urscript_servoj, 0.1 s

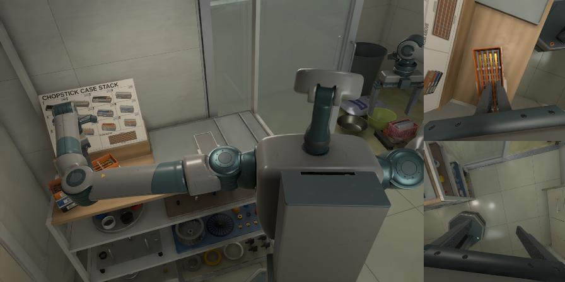R joints 133 65 -111 117 -67 98 -130, 469 -377 278, 0 0 -100, 0 -100 0, 128. L joints 106 103 -90 79 -97 104 -67, 295 833 149, 0 0 -100, -67 -74 0, 13. Torso joints 649. Base. Camera -570 186 951, 78 11 -61, 8 -99 -7
servoj([2.3164, 1.1320, -1.9459, 2.0405, -1.1615, 1.7100, -2.2630]) # right
rq_move(0) # right
servoj([1.8468, 1.7934, -1.5663, 1.3723, -1.6866, 1.8229, -1.1729]) # left
rq_move(228) # left
set_torso([0.649])
set_base([0.000, 0.000, 0.0000])

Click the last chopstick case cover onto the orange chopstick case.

servoj([1.8771, 1.7672, -1.6114, 1.5612, -1.6342, 1.8273, -0.8016]) # left
set_base([0.000, 0.000, 0.0004])
